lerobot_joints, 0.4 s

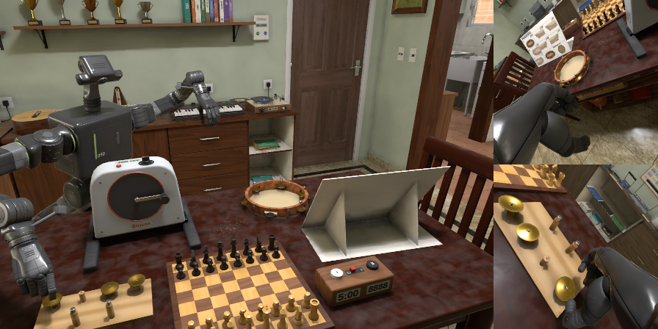R joints 76 92 -72 98 70 -52 35, 474 -560 824, 0 0 -100, 94 -35 0, 33, tips 15 13 110, 15 80 111, 6 44 74, -9 40 66, -21 39 60. L joints 110 100 -65 124 108 -83 3, 343 381 1011, 1 0 -100, -91 42 -1, 52, tips 15 -14 124, 21 -80 126, 4 -80 125, -13 -81 122, -28 -83 109. Torso joints 177. Base. Camera 1242 -926 1450, -43 82 -38, 89 46 -2
{"right_j1.pos": 76.2, "right_j2.pos": 91.6, "right_j3.pos": -72.0, "right_j4.pos": 98.0, "right_j5.pos": 69.8, "right_j6.pos": -52.4, "right_j7.pos": 34.7, "right_grip.pos": 35, "right_thumb_x.pos": 15.1, "right_thumb_y.pos": 13.4, "right_thumb_z.pos": 109.5, "right_index_x.pos": 15.4, "right_index_y.pos": 79.7, "right_index_z.pos": 110.8, "right_middle_x.pos": 6.4, "right_middle_y.pos": 43.9, "right_middle_z.pos": 73.9, "right_ring_x.pos": -9.4, "right_ring_y.pos": 39.9, "right_ring_z.pos": 66.4, "right_little_x.pos": -20.9, "right_little_y.pos": 39.0, "right_little_z.pos": 59.6, "left_j1.pos": 110.0, "left_j2.pos": 100.2, "left_j3.pos": -64.6, "left_j4.pos": 124.1, "left_j5.pos": 107.7, "left_j6.pos": -82.6, "left_j7.pos": 3.4, "left_grip.pos": 54, "left_thumb_x.pos": 14.8, "left_thumb_y.pos": -13.5, "left_thumb_z.pos": 124.2, "left_index_x.pos": 20.6, "left_index_y.pos": -80.0, "left_index_z.pos": 125.5, "left_middle_x.pos": 4.3, "left_middle_y.pos": -80.1, "left_middle_z.pos": 125.0, "left_ring_x.pos": -12.8, "left_ring_y.pos": -80.5, "left_ring_z.pos": 121.8, "left_little_x.pos": -27.7, "left_little_y.pos": -82.8, "left_little_z.pos": 109.1, "t1.pos": 177.2, "forward.pos": 0.0, "left.pos": 0.0, "turn_left.pos": 0.0}

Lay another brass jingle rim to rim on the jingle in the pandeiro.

{"right_j1.pos": 74.8, "right_j2.pos": 91.5, "right_j3.pos": -73.0, "right_j4.pos": 97.8, "right_j5.pos": 68.8, "right_j6.pos": -50.1, "right_j7.pos": 35.7, "right_grip.pos": 34, "right_thumb_x.pos": 15.1, "right_thumb_y.pos": 14.4, "right_thumb_z.pos": 108.5, "right_index_x.pos": 15.4, "right_index_y.pos": 79.7, "right_index_z.pos": 109.8, "right_middle_x.pos": 6.4, "right_middle_y.pos": 43.2, "right_middle_z.pos": 74.3, "right_ring_x.pos": -9.5, "right_ring_y.pos": 39.9, "right_ring_z.pos": 66.5, "right_little_x.pos": -21.2, "right_little_y.pos": 39.2, "right_little_z.pos": 59.3, "left_j1.pos": 110.0, "left_j2.pos": 100.2, "left_j3.pos": -64.6, "left_j4.pos": 124.1, "left_j5.pos": 107.7, "left_j6.pos": -82.6, "left_j7.pos": 3.4, "left_grip.pos": 54, "left_thumb_x.pos": 14.9, "left_thumb_y.pos": -13.3, "left_thumb_z.pos": 124.2, "left_index_x.pos": 20.6, "left_index_y.pos": -80.2, "left_index_z.pos": 125.5, "left_middle_x.pos": 4.3, "left_middle_y.pos": -80.2, "left_middle_z.pos": 125.0, "left_ring_x.pos": -12.8, "left_ring_y.pos": -80.7, "left_ring_z.pos": 121.8, "left_little_x.pos": -27.6, "left_little_y.pos": -83.0, "left_little_z.pos": 109.0, "t1.pos": 177.2, "forward.pos": 0.0, "left.pos": 0.1, "turn_left.pos": 0.0}
